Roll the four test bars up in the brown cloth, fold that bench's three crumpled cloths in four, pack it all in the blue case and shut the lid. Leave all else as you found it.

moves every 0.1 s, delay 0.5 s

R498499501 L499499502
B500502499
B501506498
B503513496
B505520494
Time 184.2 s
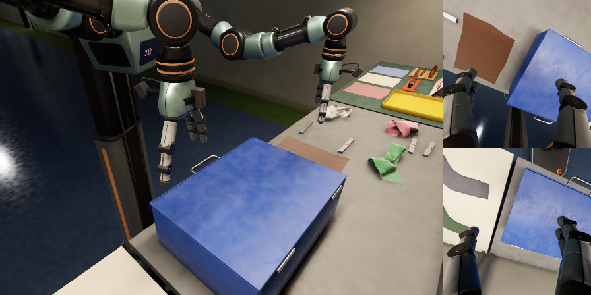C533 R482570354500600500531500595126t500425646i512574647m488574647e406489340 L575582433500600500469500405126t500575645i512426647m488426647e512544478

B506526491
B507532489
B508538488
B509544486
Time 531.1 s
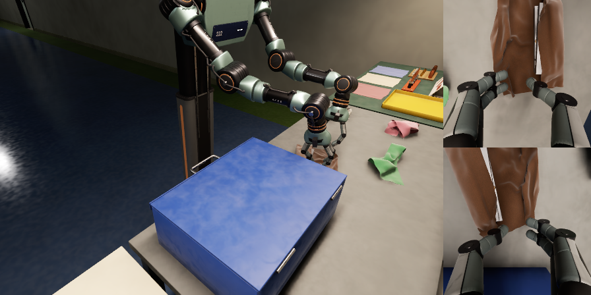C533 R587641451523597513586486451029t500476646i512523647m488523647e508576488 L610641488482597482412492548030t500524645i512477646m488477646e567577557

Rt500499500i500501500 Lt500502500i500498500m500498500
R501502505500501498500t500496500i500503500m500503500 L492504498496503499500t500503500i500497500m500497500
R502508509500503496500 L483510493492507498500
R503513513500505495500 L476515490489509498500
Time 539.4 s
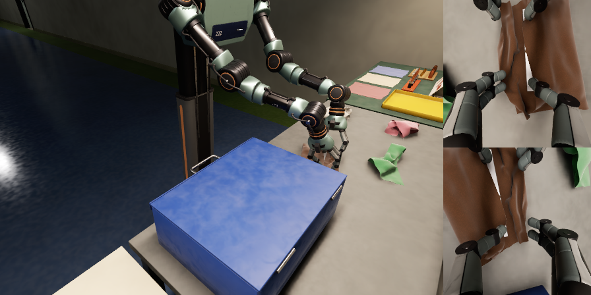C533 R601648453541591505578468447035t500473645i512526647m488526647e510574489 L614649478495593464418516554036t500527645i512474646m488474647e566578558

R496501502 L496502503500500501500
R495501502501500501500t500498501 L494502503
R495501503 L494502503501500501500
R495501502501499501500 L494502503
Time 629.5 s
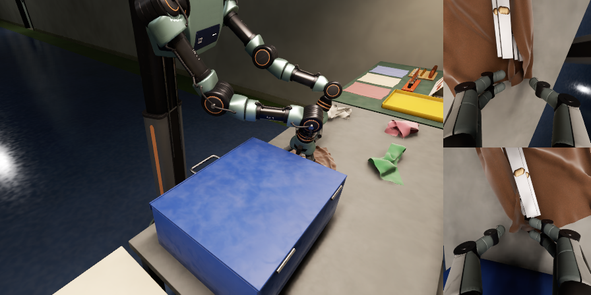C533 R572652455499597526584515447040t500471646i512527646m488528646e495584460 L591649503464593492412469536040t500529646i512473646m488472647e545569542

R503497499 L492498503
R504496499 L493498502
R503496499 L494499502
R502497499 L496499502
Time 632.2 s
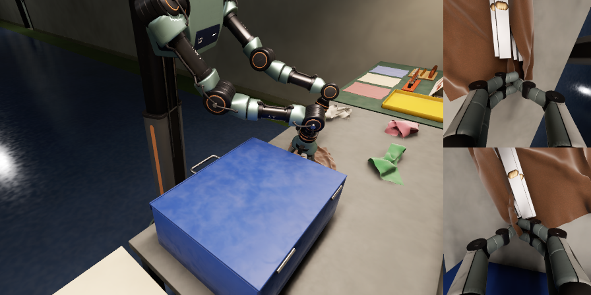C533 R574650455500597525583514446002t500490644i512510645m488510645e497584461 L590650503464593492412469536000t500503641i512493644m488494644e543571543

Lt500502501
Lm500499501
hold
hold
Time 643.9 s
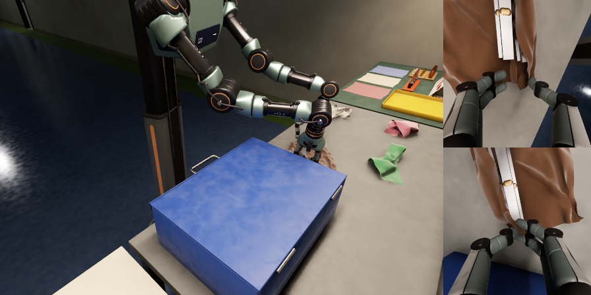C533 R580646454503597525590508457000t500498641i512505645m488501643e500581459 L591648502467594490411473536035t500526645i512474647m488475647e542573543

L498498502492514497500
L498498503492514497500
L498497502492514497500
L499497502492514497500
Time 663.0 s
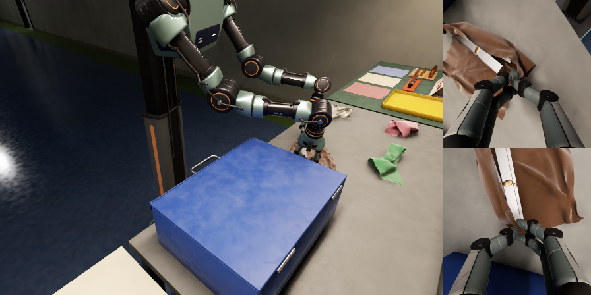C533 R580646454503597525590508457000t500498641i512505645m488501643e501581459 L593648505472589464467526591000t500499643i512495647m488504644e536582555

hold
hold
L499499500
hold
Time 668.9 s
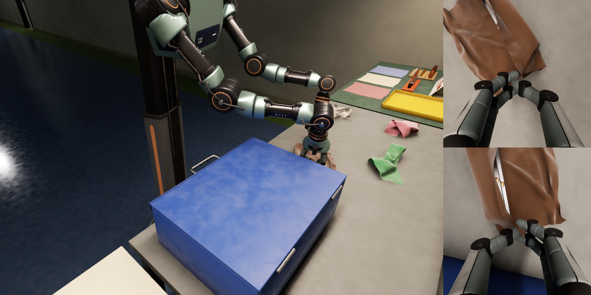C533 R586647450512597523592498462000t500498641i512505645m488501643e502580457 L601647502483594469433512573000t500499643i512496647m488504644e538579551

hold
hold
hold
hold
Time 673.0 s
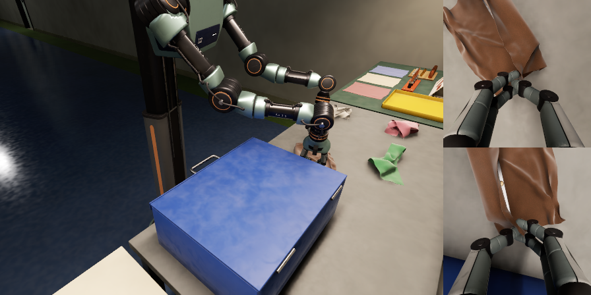C533 R586647450512597523592498462000t500498641i512505645m488501643e502579456 L601647502483594469433512573000t500499643i512496647m488504644e538579551

R498504500 L500504501501497501500
R499504500500500502500 L500504500501497502500
R498505500 L499505499
R499505500501499502500 L500505499500498501500
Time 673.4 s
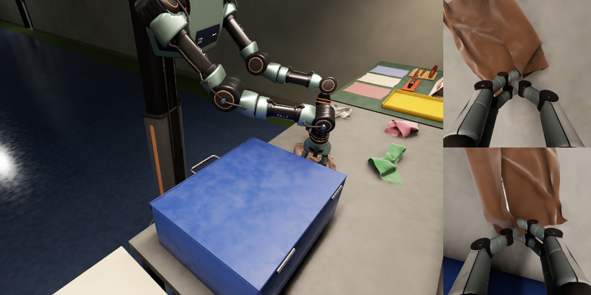C533 R586649450509597523593500462000t500498641i512505645m488501643e505577455 L602649502483594470430509571000t500499643i512496647m488504644e540577550

R498506501501499502500 L499506500501498501500
R498505501501500502500 L499505501501498501500
R497502501500500501500 L499502500
L499500501500499500500
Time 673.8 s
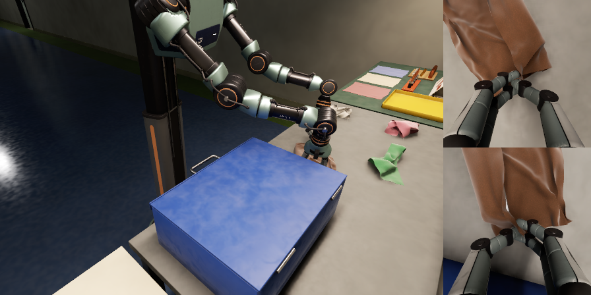C533 R586652450506597523592503462000t500498641i512505645m488501643e507575454 L602651502481594470427507568000t500499643i512496647m488504644e543575549

hold
hold
hold
R499499500 L498499500
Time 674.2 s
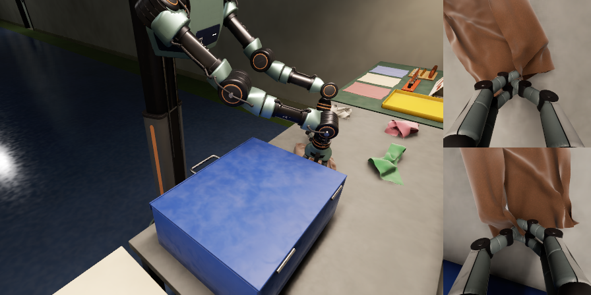C533 R586654450504597525593506463000t500498641i512505645m488501643e510572453 L603654501481594471426505567000t500498643i512496647m488504644e544573549

hold
L497499500
hold
hold
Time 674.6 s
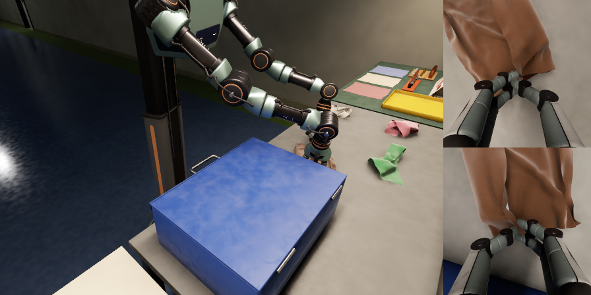C533 R586654450503597524593506463000t500498641i512505645m488501643e510572453 L603654501481594471425505566000t500498643i512496647m488504644e545573549

hold
hold
hold
hold
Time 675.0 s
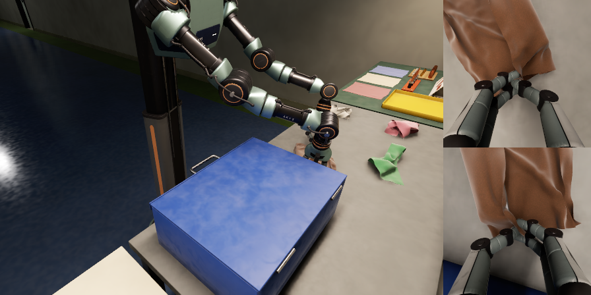C533 R586655450503597524593506463000t500498641i512505645m488501643e510572453 L602655501481594471425505566000t500498643i512496647m488504644e544573549

hold
Rt500517489i500483491m500488493 Lt500479485i500523487m500514491
Rt500504497i500495497m500499499 Lt500494495i500509494m500500498
Rt500489503i500508501m500512503 Lt500513501i500492499m500484502
Rt500483504i500513502m500516503 Lt500520502i500486499m500479502
Rt500481505i500514502 Lt500523503i500484500m500481503
Rt500489502i500509501 Lt500523504i500486500
Rt500497501i500503501 Lt500507502i500495501
Lt500500501i500500501
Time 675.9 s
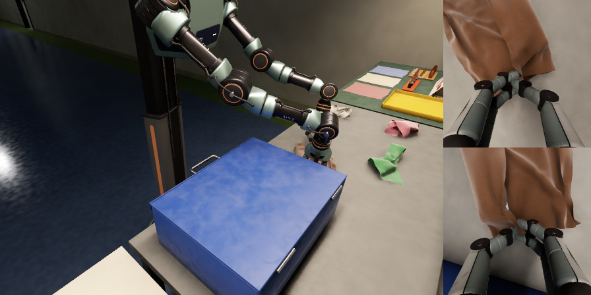C533 R586655450503597524593506463000t500497641i512506645m488504644e510572453 L602654501481594471425505566000t500500642i512495646m488501643e544573549

Rt500501500i500499500 Lt500498499i500501500m500501500
Lt500491497i500506498m500508498
Lt500498500i500502500m500499500
hold
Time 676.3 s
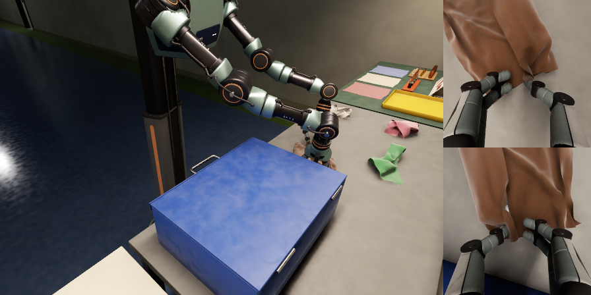C533 R586655450503597524593506463021t500480646i512519647m488517646e510572453 L603654501481594471425505566025t500523646i512479646m488483646e544573549

Li500499501
hold
hold
hold
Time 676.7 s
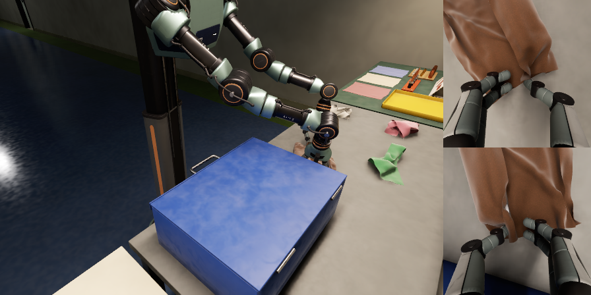C533 R586655450503597524593506463020t500481646i512518647m488518646e510572453 L602654501481594471425505566015t500517644i512483646m488486645e544573549

hold
L499498501
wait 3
R503497498499500497500t500493500i500508500m500508500 L502496501t500508500i500492500m500493500
R509496497498501494500 L505494502
R510494497498501494500t500494500 L505492501500499500500
R507492498499500495500i500503500 L503491499500497499500m500497500
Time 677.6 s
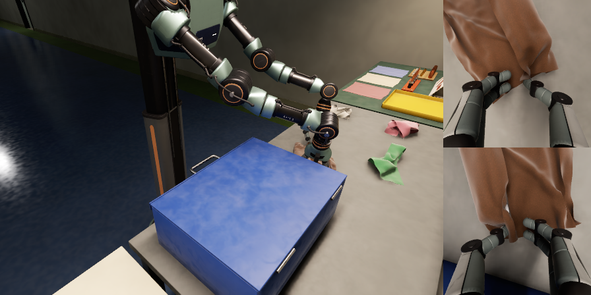C533 R586655450503597524593506463020t500481646i512518647m488518646e510572453 L603654501481594471425505566020t500519646i512482647m488482646e545573549

R505491499499499496500 L501490498500496498500
R503490500499499497500 L499491497500495498500
R502489502500499497500 L498490496500494498500
R500489503500499498500 L496490496501494499500
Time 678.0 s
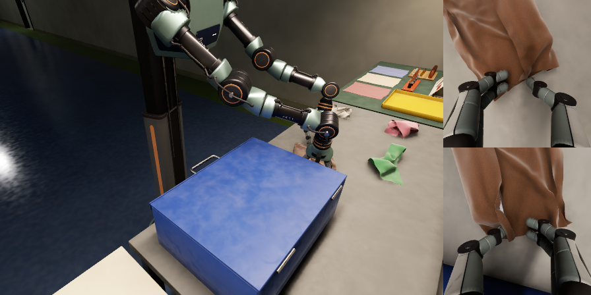C533 R589653449509597522593500462033t500475646i512525647m488525646e509572453 L605653502481594471425505566033t500526646i512476647m488476646e546571549

R499489504501499498500 L495491495501493499500
R499490504 L496491495501493499500
R499492504501499499500 L495492495500493500500
R499492504 L495492494500493501500
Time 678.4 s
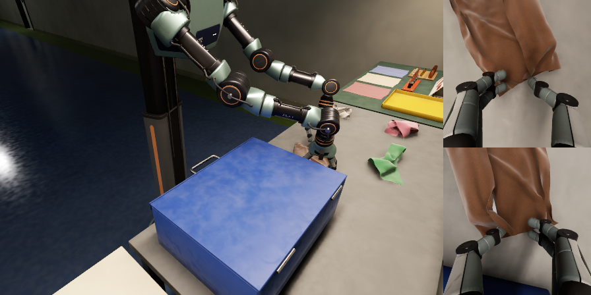C533 R592650449514597522593495463035t500474646i512525647m488526646e508574454 L605649500485594470421507560035t500527646i512474647m488475646e543575549

R497493505501500500500 L495494494501493501500
R497494505502500500500 L495494493501492501500
R497494505502500499500 L495494493501492501500
R498494505 L495494493501493501500
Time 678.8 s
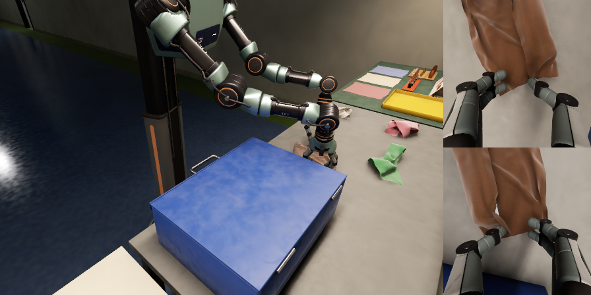C533 R592646450516596523593493464035t500474646i512525647m488526646e506576455 L604646498489595469415507552035t500527646i512474647m488475646e538578548

R497494506502500499500 L495494494501493501500
R497494505 L495494495501493501500
L496496497
L498497498500498500500
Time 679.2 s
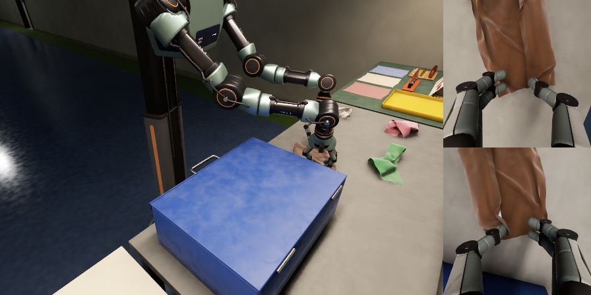C533 R591644452516596525593493465035t500474646i512525647m488526646e505577456 L603644495491595469410505542035t500527646i512474647m488475646e536579547

hold
hold
L499499501
hold
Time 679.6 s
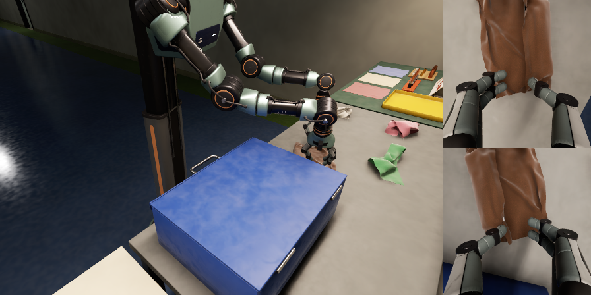C533 R591642454517595527593493464035t500474646i512525647m488526646e504578457 L601642493493595470406504534035t500527646i512474647m488475646e534580545

hold
B508500500
B522500500
B534499500
B539499499
B536499499
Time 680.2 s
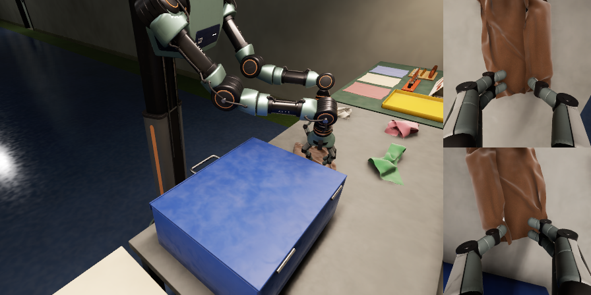C533 R591642453517595527593493464035t500474646i512525647m488526646e504578457 L601642493493595470406504534035t500527646i512474647m488475646e534580545

B524500500
hold
R491493505
hold
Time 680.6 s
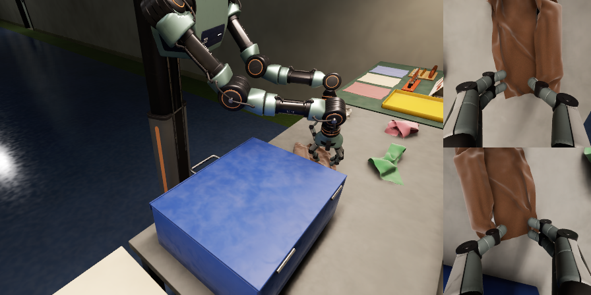C533 R602642449517595526593493464035t500474646i512525647m488526646e515578453 L612642488493595470406504534035t500527646i512474647m488475646e545579541

hold
hold
hold
hold
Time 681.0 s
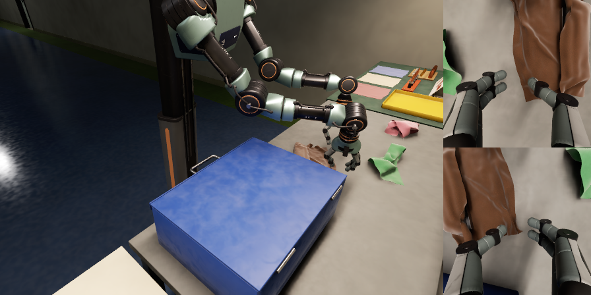C533 R608642447517595527593494464035t500474646i512525647m488526646e520579451 L619642486493595470406503534035t500527646i512474647m488475646e550581539

hold
hold
hold
hold
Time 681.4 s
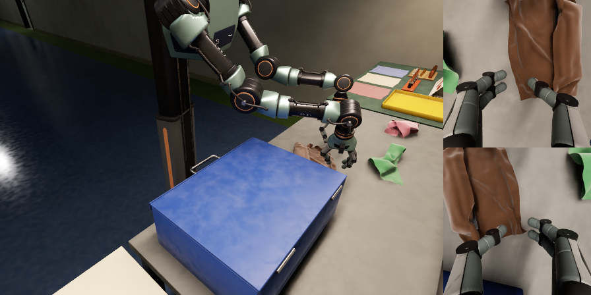C533 R608642447517595527593494464035t500474646i512525647m488526646e521578451 L618642486492595470406503534035t500527646i512474647m488475646e550580539

B493500500
B480500500
B469500501
B469500501
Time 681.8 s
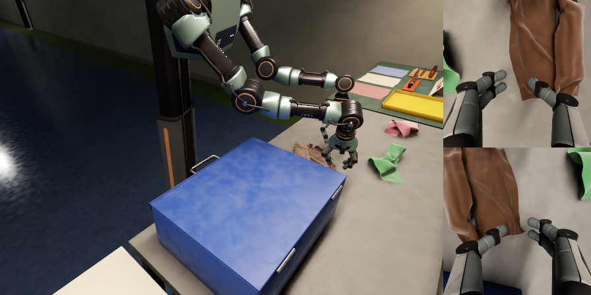C533 R607642447517595526593493464035t500474646i512525647m488526646e520578451 L617642486493595470406504534035t500527646i512474647m488475646e550580539

B480500500
hold
hold
hold
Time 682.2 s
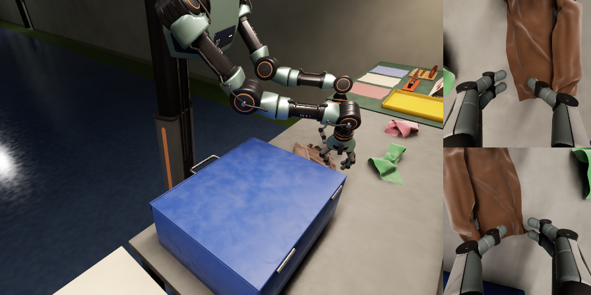C533 R602643449516595527593494464035t500474646i512525647m488526646e514579454 L613643488492595470406503534035t500527646i512474647m488475646e543580541

hold
hold
hold
hold
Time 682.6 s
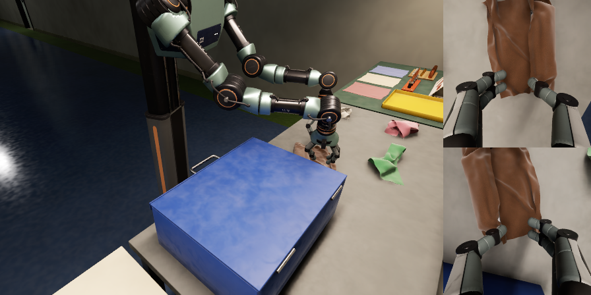C533 R595641452517595526593493464035t500474646i512525647m488526646e509578455 L605641491493595470406504534035t500527646i512474647m488475646e539579543

hold
hold
hold
R493499504501499501500t500494500i500506500m500505500 L493499501499500502500t500505500i500494500m500494500
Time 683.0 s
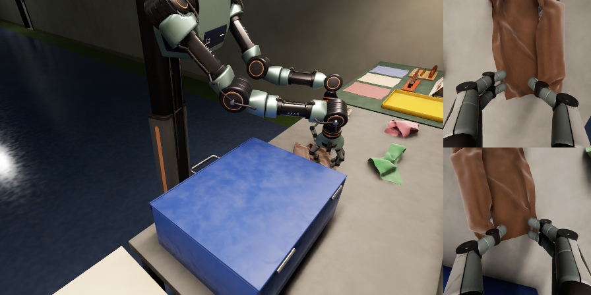C533 R596642451517595527593493464035t500474646i512525647m488526646e509578455 L607642491493595470406504534035t500527646i512474647m488475646e539580543

R487499508502498501500t500486500i500514500m500514500 L485499501498500503500t500514500i500486500m500486500
R485499510502498501500t500482500i500518500m500518500 L482499501498499504500t500517500i500483500m500482500
R486500509502498502500m500514500 L483500500498499504500
R487501508502498502500 L485500500499499504500
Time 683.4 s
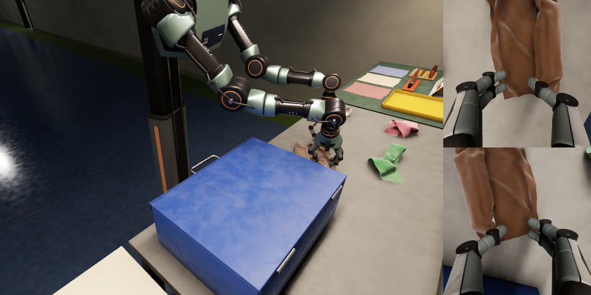C533 R597642451517595527593494464035t500474646i512525647m488526646e509578455 L607642490493595470406503534035t500527646i512474647m488475646e539580543

R487501508503498502500 L485501500499500504500
R487501509503498502500i500501500 L485500500498500504500
R486500509502498502500 L484501501498500505500i500499500
R487500509502498501500 L485501501498499504500
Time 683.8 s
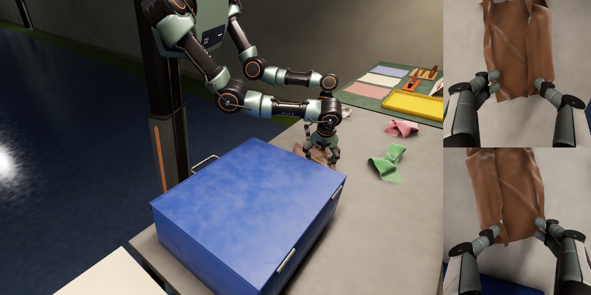C533 R591642455514594530594496467066t500458646i512541647m488541647e506581457 L601642490488594467406499533066t500542646i512459647m488459647e536582544

R488501508502498501500 L485501501498499504500
R488502508502498502500 L485502500498499504500
R489503507502498502500 L487502500499499503500
R491506506502499501500 L490506501499499502500
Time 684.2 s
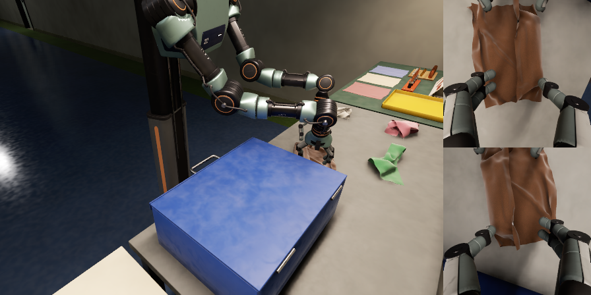C533 R586643458511594533595500469072t500455646i512544647m488544647e503583459 L595643490482592465406494533071t500544646i512457647m488456646e532584544

R494507504 L493508501499499501500
R496505502 L496505501499499500500
L498501500
hold
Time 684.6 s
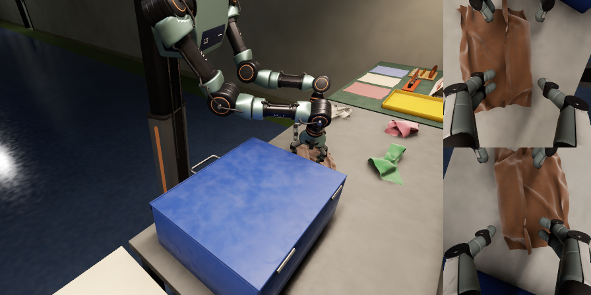C533 R582644461507593536596503472072t500455646i512544647m488544647e500585461 L589644490478590463406490531071t500544646i512457647m488456646e529586545

hold
hold
hold
hold
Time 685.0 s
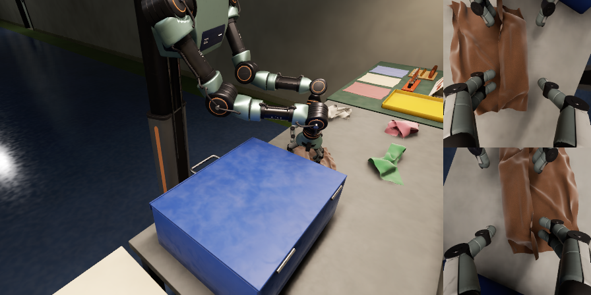C533 R580646462507593537596504472072t500455646i512544647m488544647e499586461 L587646490478590461405490530071t500544646i512457647m488456646e528587546

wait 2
R499503501500499500500 L500503500
R499507501 L500507500500499499500
R500509500 L500509500
R500509500500500499500 L499509500500499499500
R500509501 L500508500499499499500
R499509501500499499500 L499509500499499498500
R500509501 L499509500
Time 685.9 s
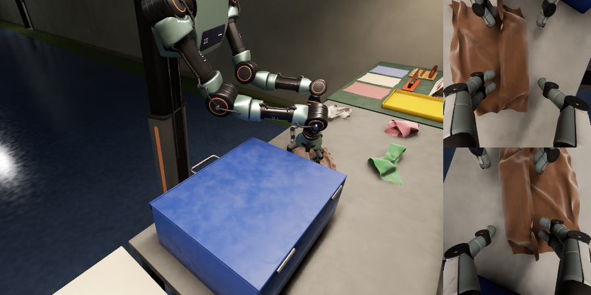C533 R580648462507593537596504473072t500455646i512544647m488544646e499585461 L588648490479590461405490530071t500544646i512457647m488456646e528587546

R500508500499500499500 L499507500500499499500
L500504500
R499501501500500499500
R499499501
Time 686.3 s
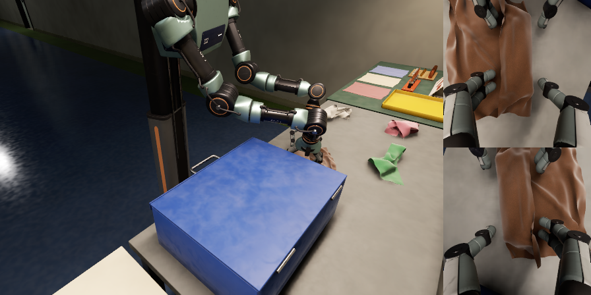C533 R580653462507593537596503474072t500455646i512544647m488544646e500585460 L588652490481590460404492528071t500544646i512456647m488456646e528587547

hold
Rt500504500i500496500m500496500 Lt500496500i500504500m500504500
Rt500512500i500488500m500488500 Lt500488500i500512500m500512500
Rm500488500 Lm500512500
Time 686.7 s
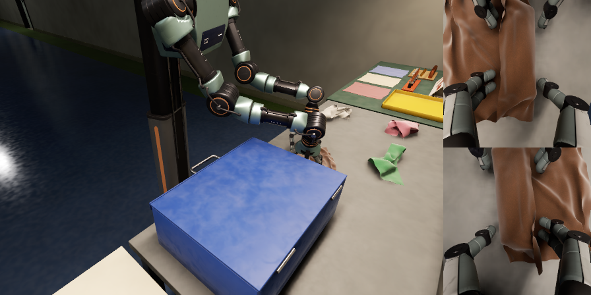C533 R581655462508593537596502474072t500455646i512544647m488544646e500585460 L588654490482590460404493528071t500544646i512457647m488456646e528587547

Rt500512500i500488500m500488500 Lt500488500i500512500m500512500
Rt500512500i500488500m500488500 Lt500489500i500512500m500512500
Rt500503499i500497499m500498499 Lt500495499i500503500m500503500
Rt500509497i500493498m500492498 Lt500489497i500507498m500508498
Rt500516495i500488497m500488497 Lt500483495i500513497m500513497
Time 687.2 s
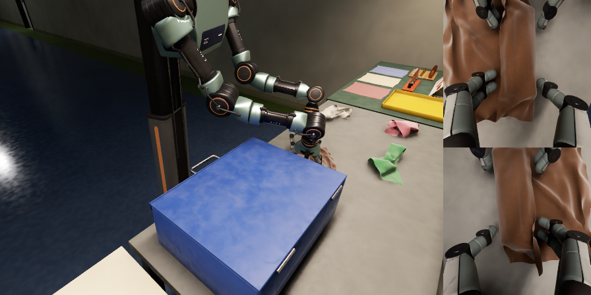C533 R581655463508593537597502474059t500462646i512538647m488537647e500585460 L588654490482590460404493528058t500538646i512463647m488462646e528587547

Rt500517495i500487497m500486497 Lt500482495i500514497
Li500514497
hold
hold
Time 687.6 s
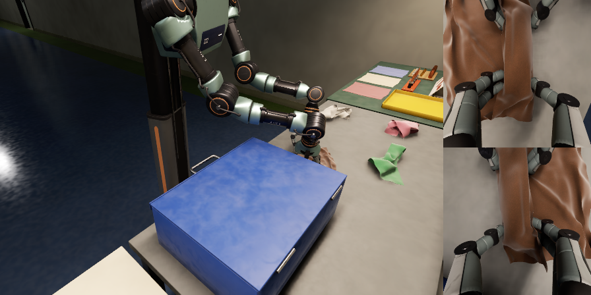C533 R581655462508593537597502474041t500470646i512528647m488529646e500585460 L588654490482590460404493528041t500529646i512471647m488471647e528587547

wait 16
Rt500514497i500489498m500490498 Lt500486496i500512497m500510498
Rt500505499i500497500m500498500 Lt500495498i500504499m500502499
Rt500493500i500507500m500508500 Lt500507500i500494500m500493500
Rt500488500i500510500m500512500 Lt500512500i500490500m500489500
Rt500487500i500511500m500512500 Lt500514500i500489500m500488500
Rt500492500i500507500m500507500 Lt500508500i500494500m500493500
Rt500497500i500503500
hold
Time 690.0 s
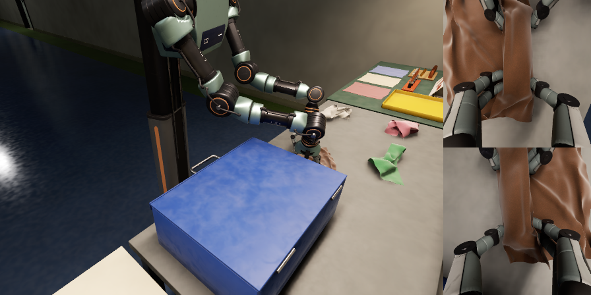C533 R581655462508593537596502474041t500471645i512529647m488528646e500585460 L588654490482590460404493528041t500528645i512470647m488471646e527587547

hold
hold
hold
hold
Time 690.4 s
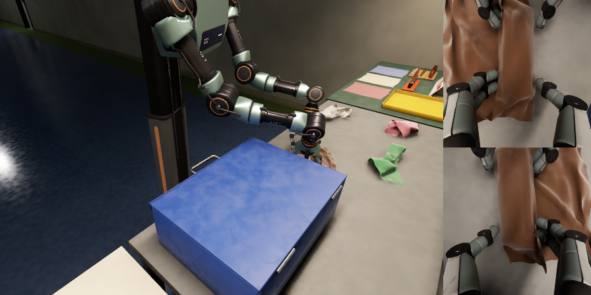C533 R581655462508593537597502474063t500459645i512539647m488539646e500585460 L588654490482590460404493528062t500540645i512461647m488461646e528587547

hold
hold
R499493500 L500493500
R500486500 L500487500
R500482500 L500483500
R500483500 L499484500
R500483500 L500484500
R500485501 L500485500
R500490501 L500490500
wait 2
